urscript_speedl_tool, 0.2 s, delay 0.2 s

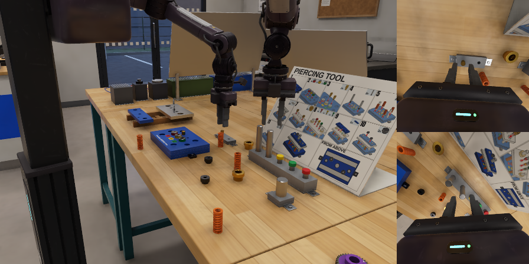R 209 260 846, 0 100 0, 98 0 -21, 32. L 89 341 1092, 0 100 0, 44 0 -90, 27. Base. Camera 403, 0 33 94, 100 1 0

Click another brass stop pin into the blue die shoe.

speedl(in_tool([0.000, 0.000, 0.000, 0.00, 0.00, 0.00]), a=5) # right
rq_move(180) # right
speedl(in_tool([0.000, 0.000, 0.000, 0.00, 0.00, 0.00]), a=5) # left
rq_move(193) # left
set_base([0.000, 0.000, 0.00])
